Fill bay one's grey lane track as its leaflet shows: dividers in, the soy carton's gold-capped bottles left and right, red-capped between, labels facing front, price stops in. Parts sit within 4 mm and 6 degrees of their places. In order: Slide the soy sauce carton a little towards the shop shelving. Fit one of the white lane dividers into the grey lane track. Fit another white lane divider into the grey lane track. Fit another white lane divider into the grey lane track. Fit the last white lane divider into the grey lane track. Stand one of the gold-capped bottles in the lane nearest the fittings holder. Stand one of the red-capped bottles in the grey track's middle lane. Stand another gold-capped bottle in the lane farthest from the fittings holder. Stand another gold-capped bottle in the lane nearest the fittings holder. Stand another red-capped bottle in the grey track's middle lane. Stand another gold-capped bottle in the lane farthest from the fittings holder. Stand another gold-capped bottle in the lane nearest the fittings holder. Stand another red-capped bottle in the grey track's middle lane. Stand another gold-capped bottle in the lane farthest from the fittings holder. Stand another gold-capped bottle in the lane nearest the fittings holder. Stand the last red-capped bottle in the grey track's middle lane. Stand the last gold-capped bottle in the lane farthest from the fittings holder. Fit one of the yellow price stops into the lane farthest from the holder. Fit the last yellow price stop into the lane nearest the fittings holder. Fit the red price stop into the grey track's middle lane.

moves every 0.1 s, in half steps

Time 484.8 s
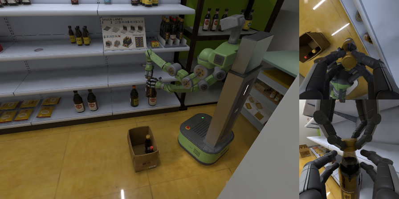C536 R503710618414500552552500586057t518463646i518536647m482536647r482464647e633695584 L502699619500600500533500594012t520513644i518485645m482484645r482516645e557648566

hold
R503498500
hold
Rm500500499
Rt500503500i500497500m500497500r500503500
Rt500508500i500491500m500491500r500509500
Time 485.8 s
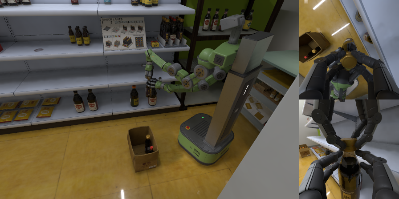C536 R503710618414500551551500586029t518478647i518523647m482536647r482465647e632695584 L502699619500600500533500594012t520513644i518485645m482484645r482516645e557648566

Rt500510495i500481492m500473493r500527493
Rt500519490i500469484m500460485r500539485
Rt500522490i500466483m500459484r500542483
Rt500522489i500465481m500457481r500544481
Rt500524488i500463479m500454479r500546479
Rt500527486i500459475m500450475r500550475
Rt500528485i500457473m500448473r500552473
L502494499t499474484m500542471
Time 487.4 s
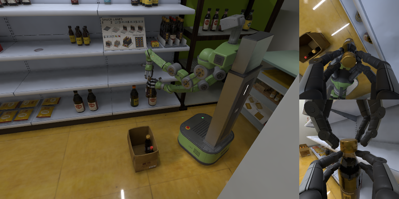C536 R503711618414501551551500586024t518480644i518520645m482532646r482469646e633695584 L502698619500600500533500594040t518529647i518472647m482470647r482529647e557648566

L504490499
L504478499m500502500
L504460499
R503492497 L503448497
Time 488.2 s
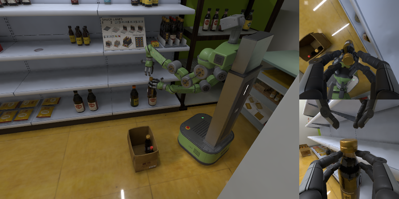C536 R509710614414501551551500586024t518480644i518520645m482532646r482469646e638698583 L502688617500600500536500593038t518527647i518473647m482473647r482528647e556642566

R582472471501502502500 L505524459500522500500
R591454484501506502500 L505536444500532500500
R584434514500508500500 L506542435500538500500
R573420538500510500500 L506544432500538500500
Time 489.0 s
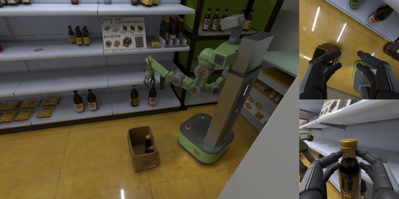C536 R539686624420502560560500580024t518480644i518520645m482532646r482469646e664704584 L503705593499600501576500565038t518527647i518473647m482473647r482528647e564661549

R555406548501514502500 L506546432499538498500
R551400543501512502500 L505546431500538500500
R545396538500512500500 L505546431498540501500
R537392532498514501500 L505546431498540501500
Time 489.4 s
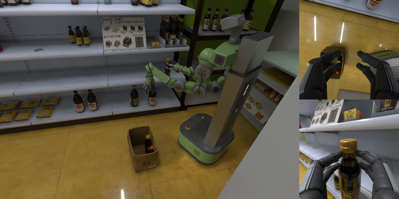C536 R549666633426502567567500574024t518480644i518520645m482532646r482469646e664701585 L504715578500600501591500540038t518527647i518473647m482473647r482527647e569671540

R530388527498514501500 L506546432499538498500
R525384521501512502500 L505544431499540498500
R520384515501512502500 L505544431500540500500
R517384512500512500500 L506546432500538500500
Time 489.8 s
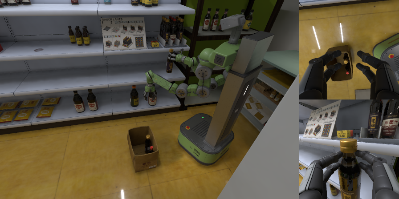C536 R555640638433502574574501567024t518480644i518520645m482532646r482469646e654694586 L505727562500600501600500509038t518527647i518473647m482473647r482527647e574680533

R515382509500512500500 L506546432498538501500
R513382510500512500500e457464502 L505544434498540501500e519544476
R513382510500512500500e427434506 L505542434498540501500e510528487
R515382511497512500500e452458501 L506542435500540500500e516534479
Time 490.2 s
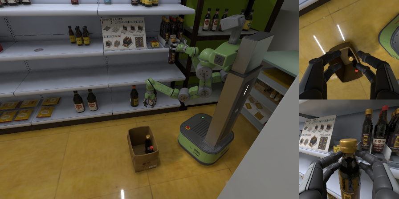C536 R557619641439503579579500561024t518480644i518520645m482532646r482469646e639681587 L505736549500600500599500483038t518527647i518473647m482473647r482527647e578687528

R515380509498510501500e431420505 L505542437500540500500e508522488
R515384511499512498500e460452502 L505542437498540501500e514532483
R510380518500512500500e438408510 L506540438500538503500e508520491
R503392529499510498500 L507540440501538502500
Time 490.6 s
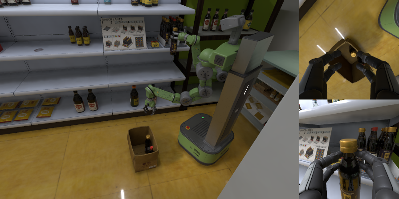C536 R559596644445503584584500555024t518480644i518520645m482532646r482469646e626663588 L506745536501600501590500456038t518527647i518473647m482473647r482527647e581693524

R494412544498506501500 L504538439498540501500
R484452552 L506540441498540501500
R483476548501500502500 L504536442498540501500
R490488532 L504538442498540501500
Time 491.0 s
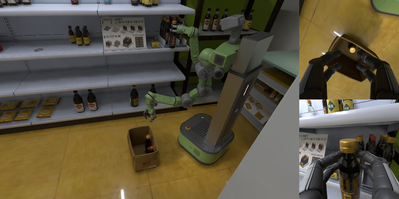C536 R556583654448504585585501552024t518480644i518520645m482532646r482469646e619651594 L507754523501600501573500432038t518527647i518473647m482473647r482527647e583697521

R497494513i499458475m499448472 L504538442500540500500
R501496502 L504536442500540500500
L505536444498540501500
L504536445500540503500
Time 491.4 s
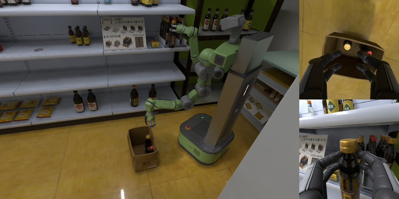C536 R555583656448504585585501552024t518480644i518520645m482532646r482469646e619651596 L507763509501600501546500411038t518527647i518473647m482473647r482527647e583700518

L505536446498540501500
L504534445498538501500
L504536445498538501500
L505536444498540501500
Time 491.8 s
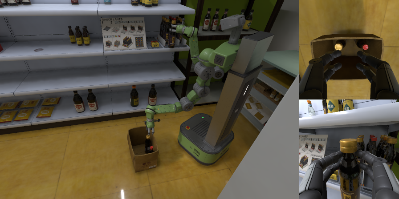C536 R555583656448504585585501552024t518480644i518520645m482532646r482469646e619651596 L508772498501600501519500402038t518527647i518473647m482473647r482527647e582701516

L505536444498540501500
L504536445498540501500
Rt501527487i499458476m499448472r499551471 L505534446498540501500
L505532449498538501500
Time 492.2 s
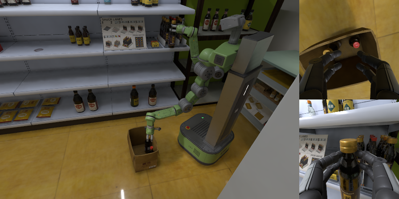C536 R555583656448504585585501552024t518480644i518520645m482532646r482469646e619651596 L509780486501600500490500401038t518527647i518473647m482473647r482527647e580702512

L502524459498528501500
L501516473500520500500
L503508487
L502500496
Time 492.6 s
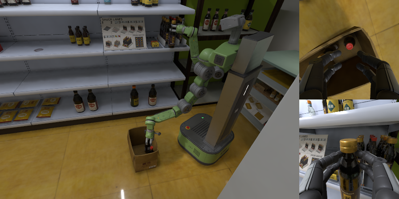C536 R555583656448504585585501552024t518480644i518520645m482532646r482469646e619651596 L509783481501600500478501403038t518527647i518473647m482473647r482527647e577702509

L502498499500500503500
hold
L503498500
hold
hold
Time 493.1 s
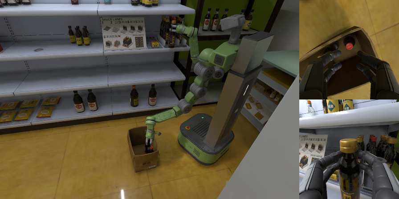C536 R555583656448504585585501552024t518480644i518520645m482532646r482469646e619651596 L509783481500600500478500403038t518527647i518473647m482473647r482527647e578702510

hold
hold
hold
R506496498 L498500501
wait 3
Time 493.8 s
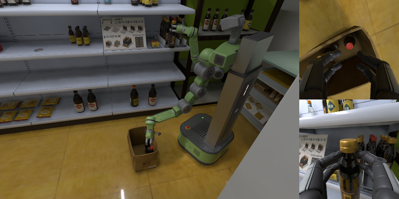C536 R556583656448504585585501552024t518480644i518520645m482532646r482469646e619651596 L509784481500600500478500403038t518527647i518473647m482473647r482527647e578702510

R501494507501502502500 L502506499
R500494518501504502500 L502518499
R495494538503506500500 L500536500
R492494556504506502500 L500550500
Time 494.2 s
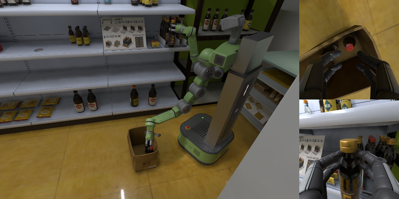C536 R554583661451502587587501549024t518480644i518520645m482532646r482469646e618650598 L508790481501600500478501403038t518527647i518473647m482473647r482527647e576702509

R489496569 L502552499
R487494573 L502544499
R488494570 L502536499
R490494563 L501534502
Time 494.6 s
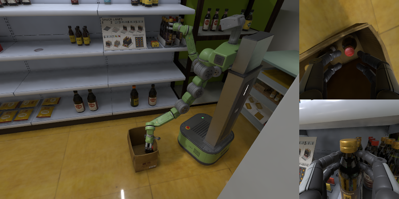C536 R551583675451502587587501549024t519480644i518520645m482532646r482469646e618648607 L508799481501600500478501403038t518527647i518473647m482473647r482527647e572702507

R494494549 L500528500
R497496537 L503520500
R497502528 L502510499
R499506524
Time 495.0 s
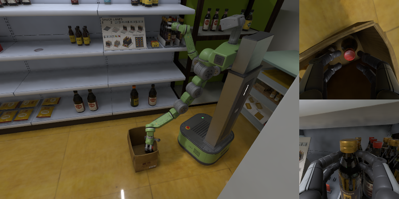C536 R549583685451501587587501549024t519480644i518520645m482532646r482469646e618647612 L509804481501600500478500403038t518527647i518473647m482473647r482527647e569701506

R501514514 L500496500
R503520503
R503516497t500526488i499459477
R503510497
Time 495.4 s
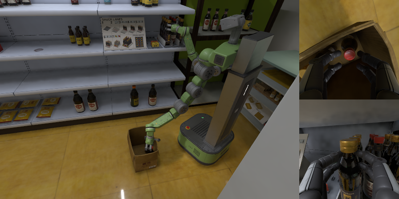C536 R548588687451501587587501549024t518480644i518520645m482532646r482469646e619650613 L509804481500600500478500403038t518527647i518473647m482473647r482527647e569701506

R504502499
hold
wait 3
R504500499t500514495i500477491m500470490r500530490 Lt500495500i500505500m500505500r500495500
Rt500501500i500499500m500499500r500501500
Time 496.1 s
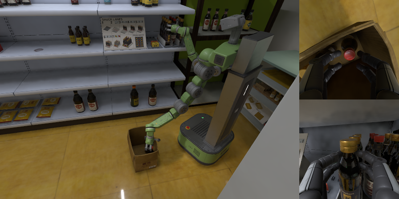C536 R548589687451501587587501549025t518480645i518520645m482533646r482469646e619651613 L508804481500600500478500403037t518526647i518473647m482473647r482527647e569701506

Rt500499500i500501500m500501500r500499500 Lt500495500i500505500m500505500r500495500
Rt500499500i500501500m500501500r500499500 Lt500495500i500505500m500505500r500495500
Rt500499500i500501500m500501500r500499500 Lt500495500i500505500m500505500r500495500
Rt500498500i500502500m500502500r500499500 Lt500494500i500505500m500505500r500495500
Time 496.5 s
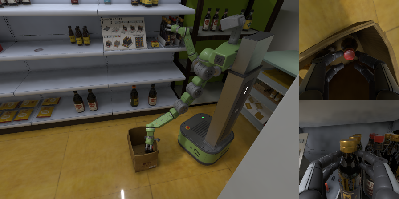C536 R548589687451501587587501549030t518477645i518523646m482535647r482466646e619651613 L508803481500600500478500403025t518520647i518479647m482480647r482520647e569701506

Rt500488500i500514500m500508500r500492500 Lt500500499i500501500m500505500r500495500
Rt500482500i500516500m500510500r500487500 Lm500505500r500495500
Rt500486501m500507500r500491500 Li500500499m500505500r500495500
Ri500507500m500502500r500497500 Lm500505500r500495500
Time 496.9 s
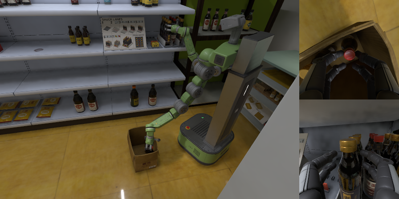C536 R549589687451501587587501549059t518461646i518537646m482543647r482456646e619651613 L509804481500600500478500403025t518521646i518479647m482486647r482515647e569701506

Rt500499501m500498500r500503500 Lm500505500r500494500
Rm500496500r500505500 Lt500500501m500505500r500494500
Ri500501501m500497500 Lm500505500r500494500
Lm500505500r500494500
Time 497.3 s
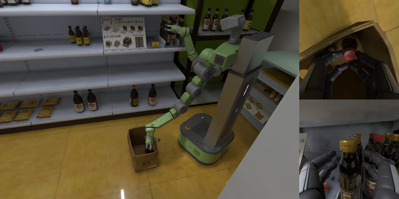C536 R548589687451501587587501549063t518460647i518539646m482541647r482459646e619651613 L509804481500600500478500403026t518521647i518479646m482491647r482508647e569701506

Lt500495499i500505499m500505498r500494498
Lt500485495i500518494m500517491r500483491
Lt500477490i500529487m500528483r500473482
Lt500476489i500532484m500530481r500470480
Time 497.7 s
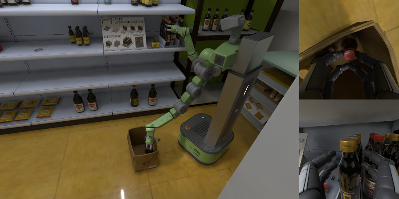C536 R548589687451501587587501549064t518460647i518540647m482541647r482460646e619651613 L509804481500600500478500403021t518518647i518481646m482494646r482504646e569701506

R506498495 Li500532484m500530481
R513496484
R522496467
R531496446503500500500
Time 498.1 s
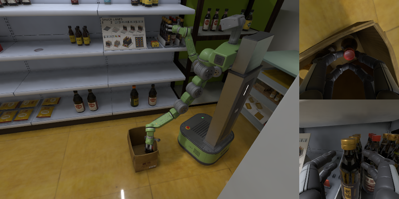C536 R551589682451501587587501549064t518460647i518540647m482541647r482460646e620652611 L509804481500600500478500403021t518518647i518481646m482495646r482504646e569701506

R542500429
R549508415
R543526410500500500500
R528550415500496500500
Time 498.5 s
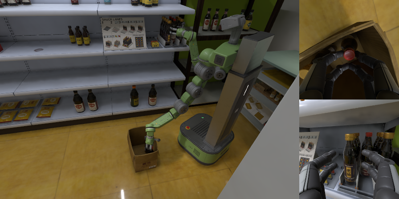C536 R560592663450499587587500550064t518460647i518540647m482540647r482460646e624660601 L509804481500600500478500403021t518518647i518481646m482495646r482504646e569701506

R507572427499490498500
R488590442499486498500
R478598451498486501500
R472600453498486501500
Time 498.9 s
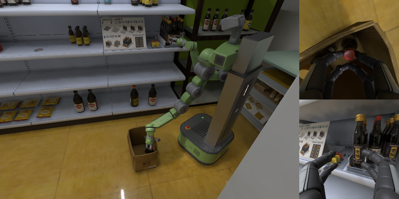C536 R556612651442500581581500558064t518460647i518540647m482540647r482460646e633674593 L509804481500600500478500403021t518518647i518481646m482495646r482504646e569701506

R472600453500484500500
R475600454500484500500
R475598454500484500500 L500492500
R473598455500484500500 L500482500
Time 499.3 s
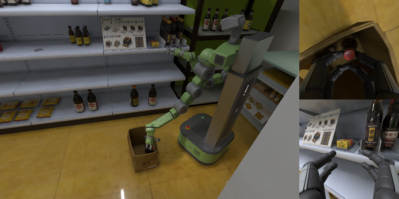C536 R550633641432500574574500568064t518460647i518540647m482540647r482460646e644687588 L509803481500600500478500403021t518518647i518481646m482495646r482504646e570701506

R473598455500484500500 L500470500
R475598454500484500500 L499456498
R476598455500484500500 L499440498
R475598454500484500500 L499418498
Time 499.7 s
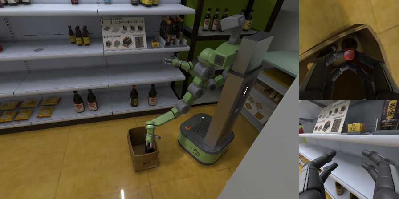C536 R544652632425500567567500575064t518460647i518540647m482540647r482460646e654696585 L509796481500600500478500403021t518518647i518481646m482495646r482504646e574702508

R475598454500484500500 L499402498e525504511
R475598454500484500500 L499390498e519502507
R473598455500486500500 L500384500e512496505
R473596455500486500500 L499382498
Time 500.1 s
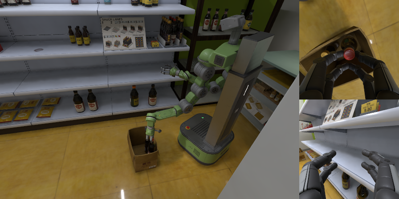C536 R537675620418500557557500582064t518460647i518540647m482540647r482460646e660701584 L509772481499600500478500403021t518518647i518481646m482495646r482504646e580703511

R475596454500486500500 L499382498
R475598454500486500500 L499382498
R471598456500486500500 L500382500
R468598459500486500500 L500382500
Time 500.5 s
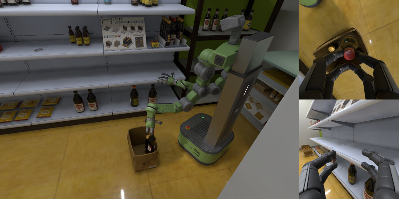C536 R530697610413500549549500587064t518460647i518540647m482540647r482460646e662705583 L508748481499600500478500403021t519518647i518481646m482495646r482504646e580699511

R461586472498488501500 L500382500
R451568494498492501500 L498386501
R454546510 L498406507
R467526514500498500500 L497444521500498497500e493460504
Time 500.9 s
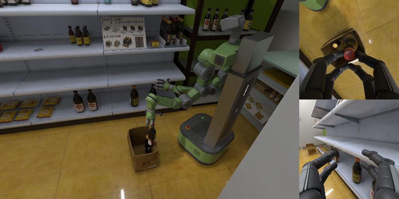C536 R520710609411500545545500589064t518460647i518540647m482540647r482460646e654705583 L508728482499600500478499403021t519518647i518481646m482495646r482504646e577690510

R482512510 L496474532e498472510
L494486536e502480512
Re497496500 L493488548502498499500e501480514
L488486567500496500500e501486520
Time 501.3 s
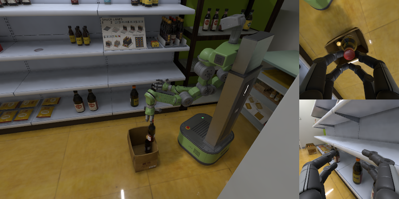C536 R519711610411500545545500589064t518460647i518540647m482540647r482460646e652703583 L506726492500600500479500402021t519518647i518481646m482495646r482504646e577686512

Re500502500 L486488584e499488524
L485484588500498500500
L487484594502498499500
L485480601502498499500
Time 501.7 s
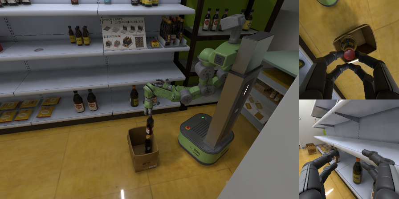C536 R519711610411500545545500589064t518460647i518540647m482540647r482460646e652704583 L503725508500600499481499402021t519518647i518481646m482495646r482504646e577683517

L487476607502498499500
L486474608
L487472610503498500500
L490468610503496500500
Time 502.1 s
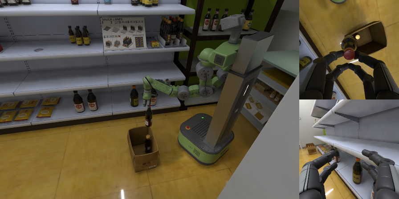C536 R519711610411500545545500589064t518460647i518540647m482540647r482460646e652704583 L500721535500600500483500401021t519518647i518481646m482495646r482504646e574679524

L493464607
L494462606500498500500
L496462608500498500500
L497458606502498499500
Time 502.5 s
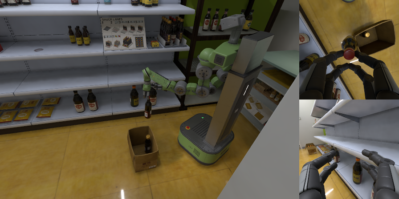C536 R519711610411500545545500589064t518460647i518540647m482540647r482460646e652704583 L498714558500600499485499401021t519518647i518481646m482495646r482504646e569673532

L501456605502498499500
L504454606e473468549
L506454604503498500500e472470551
L506452604503496500500e474462553
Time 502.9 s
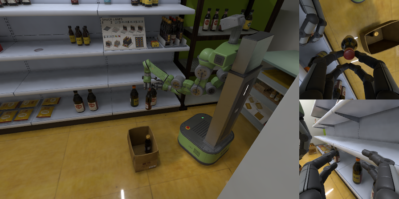C536 R519711610411500545545500589064t518460647i518540647m482540647r482460646e652704583 L498706580500600500487500401021t519518647i518481646m482495646r482504646e564666542

L509456602t500478490i500533483e476458556
L509460599500498500500e478458555
L510468590e481464552
L509476583e483472548
